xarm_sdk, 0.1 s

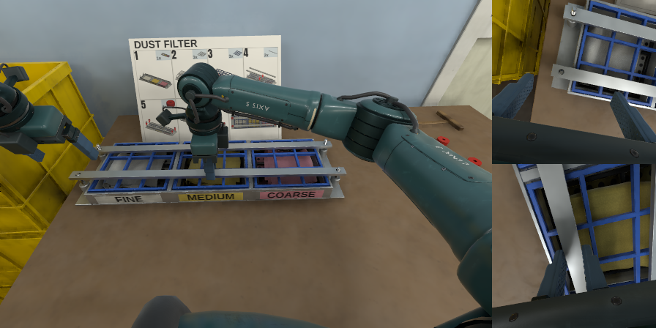R 515 -64 68, 0 0 -100, 96 -26 0, 22. L 569 217 144, 32 -10 -94, -27 -96 1, 100. Base. Head -17 43. Camera 109 -24 460, 70 -22 -68, -29 -96 0
right.set_servo_cartesian([514.8, -64.1, 67.6, 179.9, -0.3, 74.8])
right.set_gripper_position(167)
left.set_servo_cartesian([569.3, 217.4, 144.1, 179.4, -19.8, -15.2])
left.set_gripper_position(776)
base.move(0.0, 0.0, 0.0)
head.move(-17.2, 42.9)

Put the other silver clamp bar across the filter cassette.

right.set_servo_cartesian([514.1, -63.9, 64.0, 179.9, -0.3, 74.8])
right.set_gripper_position(67)
left.set_servo_cartesian([569.1, 217.4, 144.3, 179.4, -19.8, -15.2])
base.move(-0.2, -0.2, 0.0)
